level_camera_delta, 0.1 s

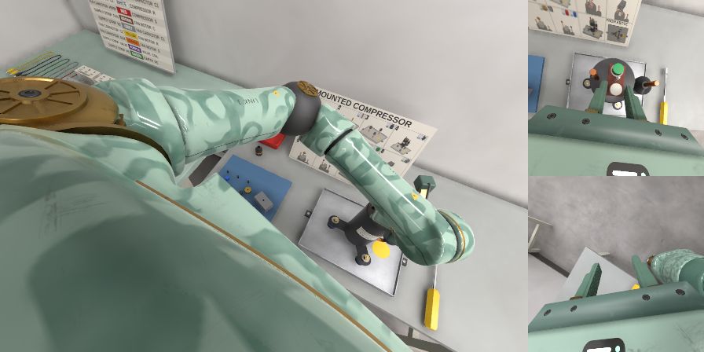R 579 427 -209, 9 93 -35, -96 -1 -28, 55. L 310 489 174, 30 85 44, 83 0 -56, 30. Base. Head 44 59. Camera 748, 0 86 51, 100 0 0

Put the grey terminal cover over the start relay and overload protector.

R500500500 L500476501 E499500
